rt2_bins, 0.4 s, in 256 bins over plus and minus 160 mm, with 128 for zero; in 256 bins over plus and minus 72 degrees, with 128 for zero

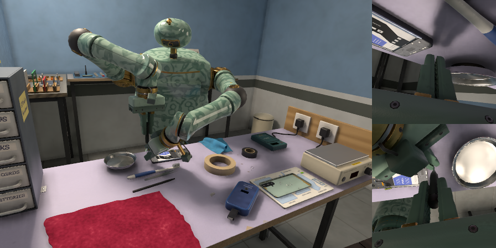R 551 -96 127, 1 -1 -100, 45 -89 1, 11. L 554 -90 28, -43 -53 -73, 77 -64 2, 2. Base. Camera 1282 -34 419, -94 9 -34, 8 100 5

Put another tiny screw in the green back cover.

0 128 128 128 128 128 128 255 129 129 131 128 128 128 243 128 128 128
